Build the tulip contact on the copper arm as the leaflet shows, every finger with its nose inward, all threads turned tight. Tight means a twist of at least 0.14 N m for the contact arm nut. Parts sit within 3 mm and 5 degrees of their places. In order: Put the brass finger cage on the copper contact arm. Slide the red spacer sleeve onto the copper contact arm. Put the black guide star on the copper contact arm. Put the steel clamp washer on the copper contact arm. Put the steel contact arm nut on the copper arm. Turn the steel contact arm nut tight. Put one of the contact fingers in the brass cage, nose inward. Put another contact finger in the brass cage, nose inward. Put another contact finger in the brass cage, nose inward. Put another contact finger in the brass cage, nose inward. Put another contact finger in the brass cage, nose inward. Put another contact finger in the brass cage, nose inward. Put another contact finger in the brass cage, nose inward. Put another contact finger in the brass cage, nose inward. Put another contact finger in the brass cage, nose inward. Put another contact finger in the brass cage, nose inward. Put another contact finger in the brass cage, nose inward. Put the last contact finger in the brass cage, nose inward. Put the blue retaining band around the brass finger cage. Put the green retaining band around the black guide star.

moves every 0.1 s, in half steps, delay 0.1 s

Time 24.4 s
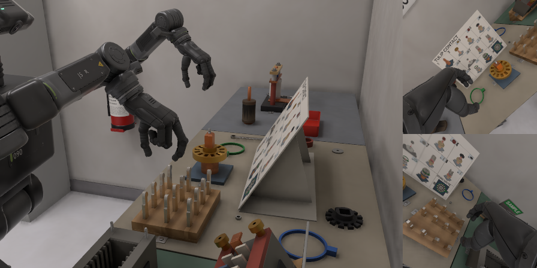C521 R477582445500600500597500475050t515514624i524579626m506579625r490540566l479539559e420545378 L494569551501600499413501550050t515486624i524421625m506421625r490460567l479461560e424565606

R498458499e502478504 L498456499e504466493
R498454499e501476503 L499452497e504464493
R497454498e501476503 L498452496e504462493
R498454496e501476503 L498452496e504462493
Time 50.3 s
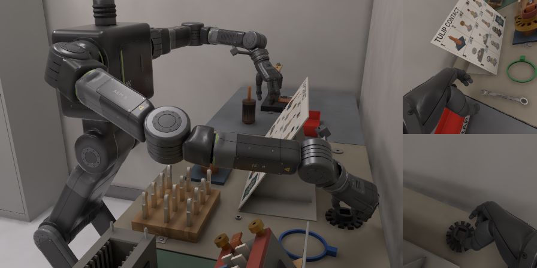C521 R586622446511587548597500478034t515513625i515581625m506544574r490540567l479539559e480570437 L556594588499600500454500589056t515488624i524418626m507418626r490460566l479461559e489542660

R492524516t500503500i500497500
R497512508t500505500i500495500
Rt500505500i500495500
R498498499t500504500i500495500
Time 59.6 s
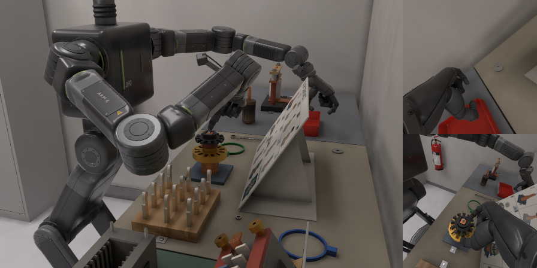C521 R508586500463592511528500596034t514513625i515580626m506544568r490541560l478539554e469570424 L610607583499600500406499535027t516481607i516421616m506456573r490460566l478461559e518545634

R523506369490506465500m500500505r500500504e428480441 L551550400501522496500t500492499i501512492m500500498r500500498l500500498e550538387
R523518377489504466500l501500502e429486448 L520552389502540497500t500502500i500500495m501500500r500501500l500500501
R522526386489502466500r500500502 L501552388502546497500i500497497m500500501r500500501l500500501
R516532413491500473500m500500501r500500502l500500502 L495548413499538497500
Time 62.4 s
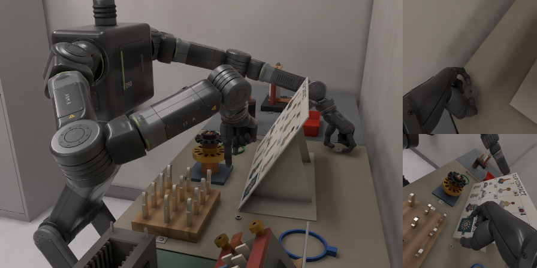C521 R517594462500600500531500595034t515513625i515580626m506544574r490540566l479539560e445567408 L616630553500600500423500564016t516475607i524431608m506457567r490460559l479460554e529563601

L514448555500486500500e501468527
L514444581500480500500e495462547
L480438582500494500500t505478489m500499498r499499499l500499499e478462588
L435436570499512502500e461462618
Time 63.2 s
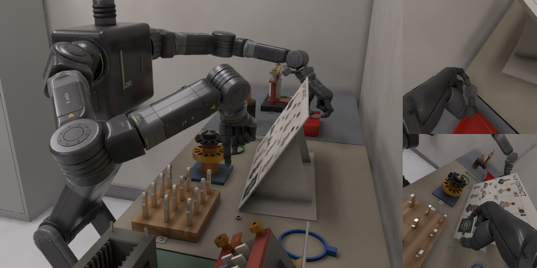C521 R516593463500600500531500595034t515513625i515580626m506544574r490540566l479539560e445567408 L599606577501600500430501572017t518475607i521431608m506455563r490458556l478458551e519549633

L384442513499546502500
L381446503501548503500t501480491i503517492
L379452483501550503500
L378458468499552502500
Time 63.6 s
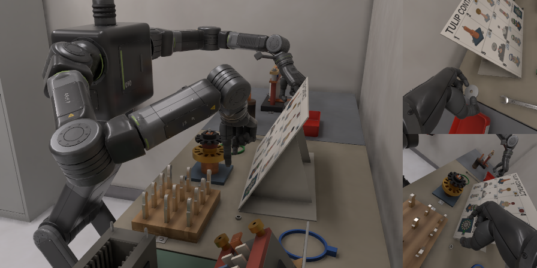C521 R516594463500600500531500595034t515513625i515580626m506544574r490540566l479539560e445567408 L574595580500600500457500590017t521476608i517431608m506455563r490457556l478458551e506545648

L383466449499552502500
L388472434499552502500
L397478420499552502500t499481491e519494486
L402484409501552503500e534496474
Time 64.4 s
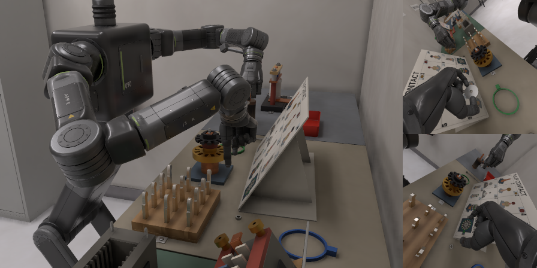C521 R516594462500600500531500595034t515513625i515580626m506544574r490540566l479539560e445567408 L532588549500600500528500596017t520475607i517431608m506455563r490457556l478458551e510544644

L422504392499544502500
L425506396500542500500e563506396
L424508397500542500500e557506387
L427510400498542499500e549504381
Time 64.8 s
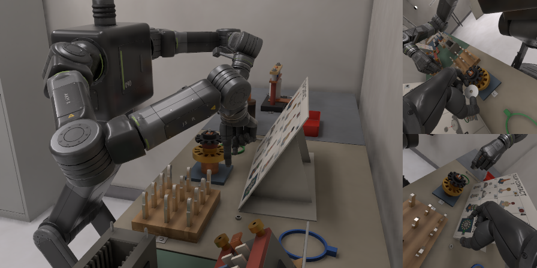C521 R516593462500600500531500595034t515513625i515580626m506544574r490540566l479539560e445567408 L515589527500600501557500582017t520475607i517431608m506455563r490457556l478458551e524545625

L442516421497536501500t498481491
L462516449497526501500
L479512477
L492502497500504500500
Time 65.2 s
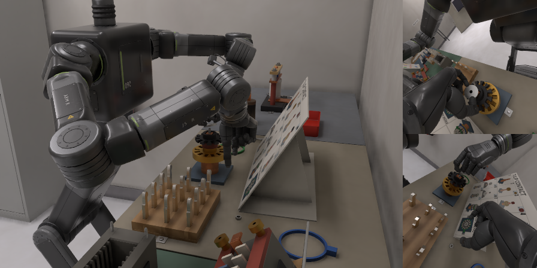C521 R516594462500600500531500595034t515513625i515580626m506544574r490540566l479539560e445567408 L504592512499600500575500566017t518475607i517430608m506455563r490457556l478458551e531547603

hold
hold
hold
hold
L501500503
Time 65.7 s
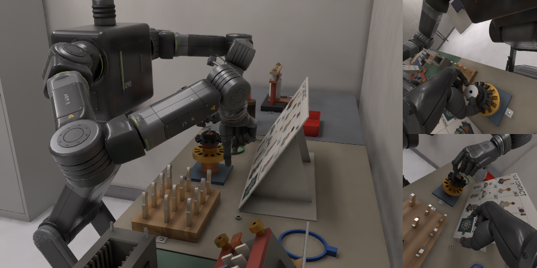C521 R516594462500600500531500595034t515513625i515580626m506544574r490540566l479539560e445567408 L504592512499600500575500566017t518475607i517430608m506455563r490457556l478458551e531548602

hold
hold
hold
L499500504
hold
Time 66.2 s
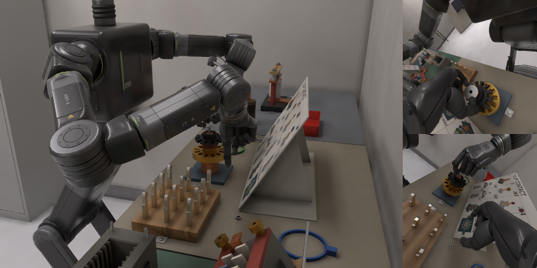C521 R516594462500600500531500595034t515513625i515580626m506544574r490540566l479539560e445567408 L504593512499600500575500566017t518475607i517430608m506455563r490457556l478458551e531548602

L498504503
L498506503
L498508503
L499510502
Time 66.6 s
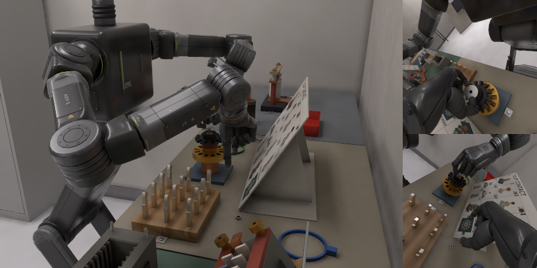C521 R516594462500600500531500595034t515513625i515580626m506544574r490540566l479539560e445567408 L504594512499600500575500566017t518475607i517430608m506455563r490457556l478458551e531549602

L499512502
L499512502t499481491i504518491
L498510503
L499508502
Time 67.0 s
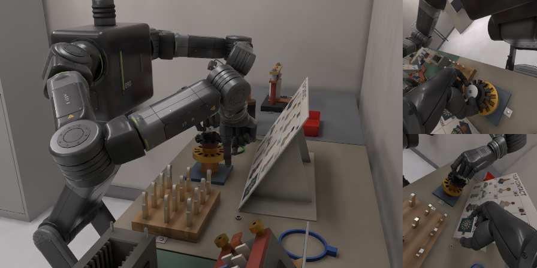C521 R516594462500600500531500595034t515513625i515580626m506544574r490540566l479539560e445567408 L504596512499600500575500566017t517475607i517430608m506455563r490457556l478458551e531550603

hold
hold
hold
Lt501490496i500510496
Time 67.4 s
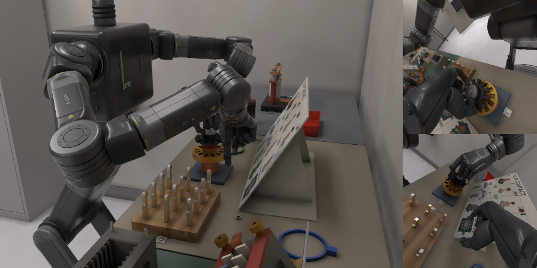C521 R516594462500600500531500595034t515513625i515580626m506544574r490540566l479539560e445567408 L504598512499600500575500566017t515475607i519430609m506455563r490457556l478458551e531551603

Lt500501500i500501500
Li500499500
Lt500502500i500498500
Lt500503500i500497500
Lt500505500i499495500m500501505r500502504l501502502
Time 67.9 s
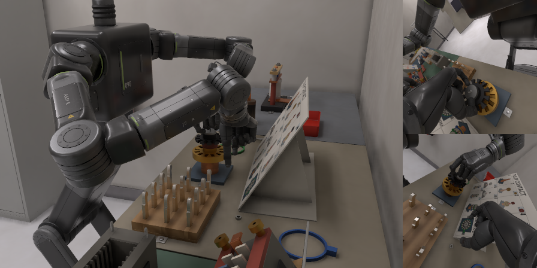C521 R516594462500600500531500595034t515513625i515580626m506544574r490540566l479539560e445567408 L504598512499600500575500566018t515476607i519429609m506455563r490457556l478458551e531551602

L498498503t501504500i498496499m500502507l501503503
Li498498499m500502507r500502507l500502505
Lm500500506
Li499500500m500499504r500500504l500500503
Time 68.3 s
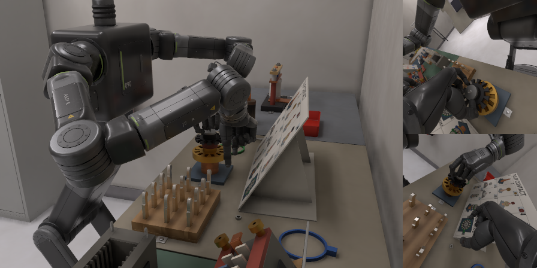C521 R516594462500600500531500595034t515513625i515580626m506544574r490540566l479539560e445567408 L504598512499600500575500566024t516481607i517425608m506457569r490459560l479461555e531551603

Lm500499503r500500502
Lr500500502l501500502
L499490502t500503500i500497500r500500502
L499474502l500500502
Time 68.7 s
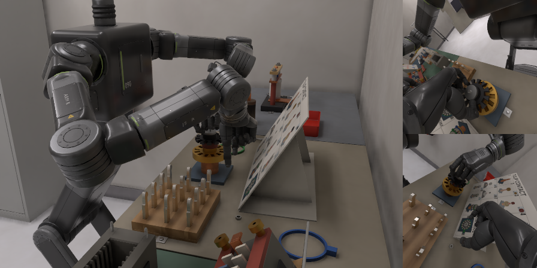C521 R516594462500600500531500595034t515513625i515580626m506544574r490540566l479539560e445567408 L504598512499600500575500566025t516481607i516425608m506457574r490460565l479461558e531551603

L507454512l500500501
L518438531e496466528
L538432551e490462544
L556434568498498499500
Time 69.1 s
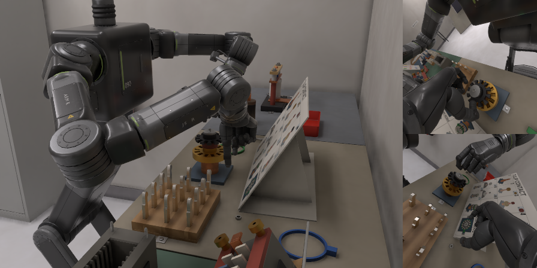C521 R516594462500600500531500595034t515513625i515580626m506544574r490540566l479539560e445567408 L507587516500600500575500566029t516484607i516422608m506457574r490460566l479461559e531547605

L557456566
L545484548500500500500
L524504525503502499500
hold
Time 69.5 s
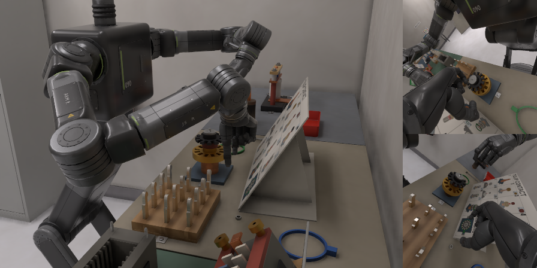C521 R516594463500600500531500595034t515513625i515580626m506544574r490540566l479539560e445567408 L518581527500600499575501567029t516484607i516422608m506457574r490460566l479461559e528543616

L499500502
hold
hold
hold
hold
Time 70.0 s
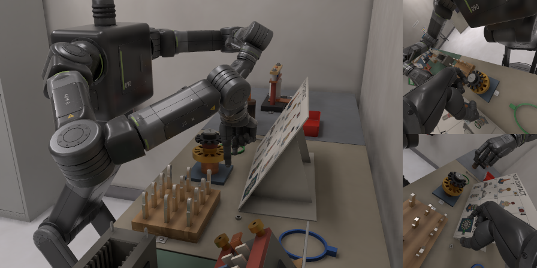C521 R516594462500600500531500595034t515513625i515580626m506544574r490540566l479539560e445567408 L519581528500600500575500566029t516484607i516422608m506457574r490460566l479461559e528543616

B493500504
B482499512
B469497521
B457495528
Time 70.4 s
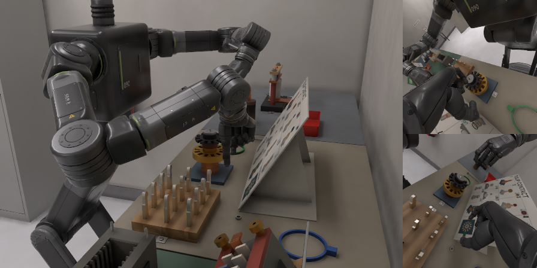C521 R515594465499600500529500596034t515513625i515580626m506544574r490540566l479539560e444567409 L516582531500600500573500568029t516484607i516422608m506457574r490460566l479461559e523543619

B447495533
B442494537
B439494540
B440494539
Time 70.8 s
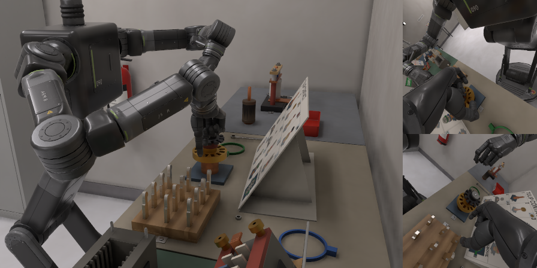C521 R496593479500600500519500598034t515513625i515580626m506544574r490540566l479539560e434567414 L491581544501600500566500575029t516484607i516422608m506457574r490460566l479461559e494543631

B443494537
B451495532
B459496527
B470497520
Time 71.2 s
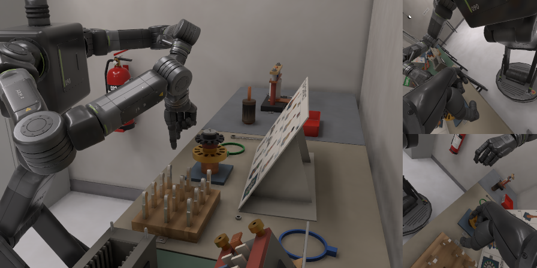C521 R479593490500600500508500600034t515513625i515580626m506544574r490540566l479539560e424567420 L466581555500600500558500582029t516484607i516422608m506457574r490460566l479461559e459543642

B482498512
hold
hold
hold
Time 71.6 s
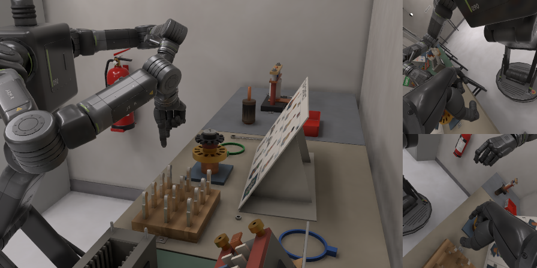C521 R474593493500600500505500600034t515513625i515580626m506544574r490540566l479539560e420567422 L459581557501600500555500583029t516484607i516422608m506457574r490460566l479461559e445544644

hold
hold
hold
hold
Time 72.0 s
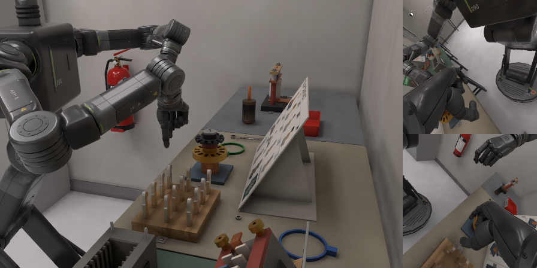C521 R475594493500600500505500600034t515513625i515580626m506544574r490540566l479539560e420567422 L460581557500600500555500583029t516484607i516422608m506457574r490460566l479461559e446543645

hold
hold
Ri500501500
Rt500495501i500506501
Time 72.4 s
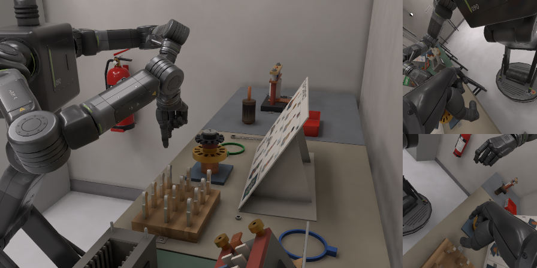C521 R475594493500600500505500600034t515513625i515580626m506544574r490540566l479539560e420567422 L460581557500600500555500583029t516484607i516422608m506457574r490460566l479461559e446543645

Rt500487501i500515501
Rt500480499i500520498
Rt500481498i501517497
Rt500487497
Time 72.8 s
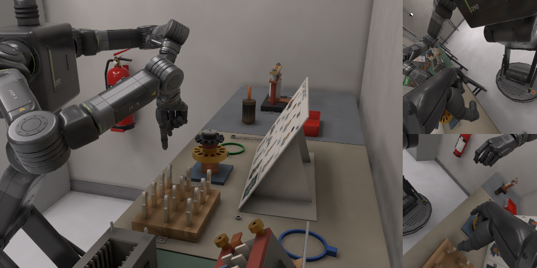C521 R475594493500600500505500600059t515497625i515599626m506544574r490540566l479539560e420567422 L460581557500600500555500583029t516484607i516422608m506457574r490460566l479461559e446543645

hold
hold
hold
R516492482500516500500t500510501i500496501
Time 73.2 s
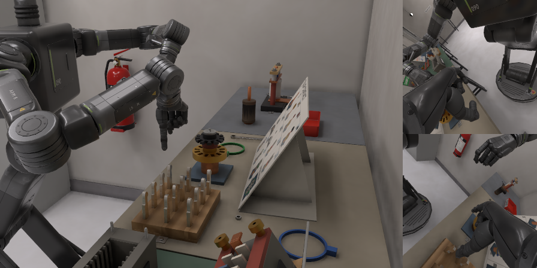C521 R475594493500600500505500600072t515488623i516606624m506544574r490540566l479539560e420567422 L460581557500600500555500583029t516484607i516422608m506457574r490460566l479461559e446543645

R541486462500536500500t500516502i499490502
R565484440500556500500t500515498i499487501
R583486425500570500500t500513491i500486495
R590486418500576500500t501513484i500489491
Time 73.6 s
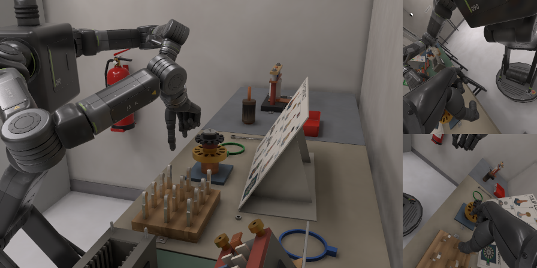C521 R485591483499600500535500594049t515504623i515593625m506544574r490540566l479539560e418565420 L460581557500600500555500583029t516484607i516422608m506457574r490460566l479461559e446543645

R591486419499578497500t501509486i501489484
R584488426499584497500t501510491i501490487
R574488434498590499500t501511497i502490493
R562490445498592499500t501511499i501490498
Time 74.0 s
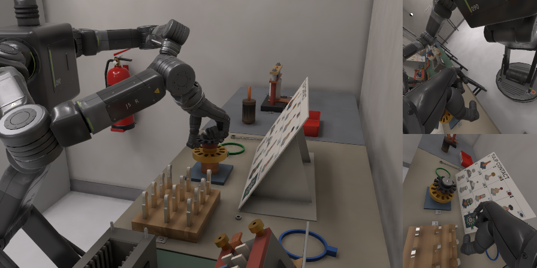C521 R504589466499600501581500558026t517519607i516576608m506544574r490540566l479539560e418563419 L460581557500600500555500583029t516484607i516422608m506457574r490460566l479461559e446543645

R550492456498590499500i501495500
R538496467498578499500t500504500i500495500
R531502475498564499500t499495499i500497499e522498517
R526516479498558499500t500503498i502489496m500500497r500500498l500501498e522498517
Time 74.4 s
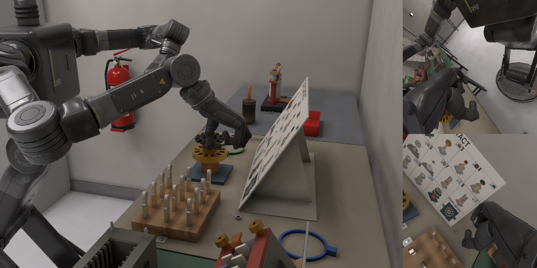C521 R514589457499600501600501501013t517528607i517568608m506544574r490540566l479539560e421562421 L460581557500600500555500583029t516484607i516422608m506457574r490460566l479461559e446543645

R522530481498554499500t501500500i500498500m501500500r500500499l500501500e520510520
R518548483498544499500t501502500m500500501r500500501l500500501e519520522
R515558488498534499500t500503499i500498500m500500501r500501500l500499500
R511564490500526500500t500501500i500501500m500500501r500500501l500499500
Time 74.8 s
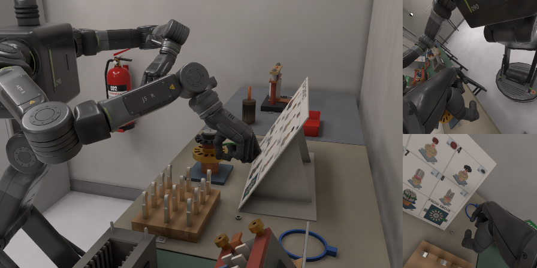C521 R519597452500600500594500466011t518528606i518565607m506543574r490540566l479539560e426563425 L460581557500600500555500583029t516484607i516422608m506457574r490460566l479461559e446543645

R506564494500520500500
R502564497498514499500
R501564498498508499500
R500560500500504500500
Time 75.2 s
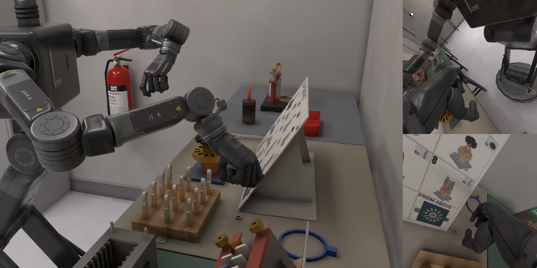C521 R520611451500600500589500454010t518529606i518565607m507543575r490540566l478539559e427569428 L460581557500600500555500583029t516484607i516422608m506457574r490460566l479461559e446543645

R498554499500502500500
R498538499
R499522502
R499508502
